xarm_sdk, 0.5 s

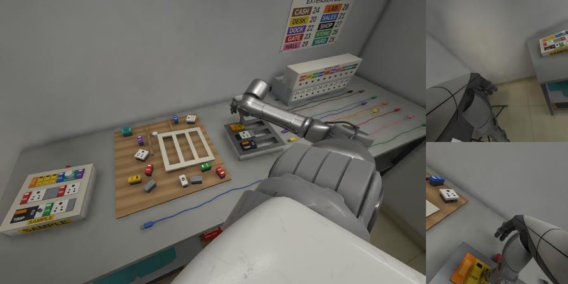R 447 -718 73, 1 -2 -100, 81 -58 2, 74, tips 11 6 134, 25 97 136, 7 96 135, -11 44 71. L 405 563 309, 0 0 -100, -100 0 0, 104, tips 9 10 133, 25 -112 135, 6 -113 135, -11 -113 131. Base. Head -52 46. Camera 100 -62 643, 42 -55 -72, -79 -61 0
right.set_servo_cartesian([447.5, -717.6, 73.0, 178.7, 0.5, 54.3])
right.set_gripper_position(610)
right.move_thumb(11.2, 5.8, 133.9)
right.move_index(25.4, 96.6, 135.8)
right.move_middle(7.3, 96.2, 135.2)
right.move_ring(-10.7, 43.6, 70.9)
left.set_servo_cartesian([405.1, 562.9, 308.8, 179.9, -0.1, -90.0])
left.set_gripper_position(850)
left.move_thumb(8.8, 9.9, 133.1)
left.move_index(24.9, -112.5, 134.8)
left.move_middle(6.5, -112.6, 135.3)
left.move_ring(-11.4, -113.2, 131.3)
base.move(0.0, 0.0, 0.0)
head.move(-52.5, 45.9)

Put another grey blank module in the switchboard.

right.set_servo_cartesian([450.2, -695.8, 95.4, 177.3, 0.2, 69.3])
right.set_gripper_position(614)
right.move_thumb(11.3, 5.4, 134.3)
right.move_index(25.4, 97.0, 135.7)
right.move_middle(7.2, 96.3, 135.2)
right.move_ring(-10.7, 43.6, 71.0)
left.set_servo_cartesian([405.8, 561.1, 310.2, 179.9, 0.0, -90.0])
head.move(-52.4, 45.9)
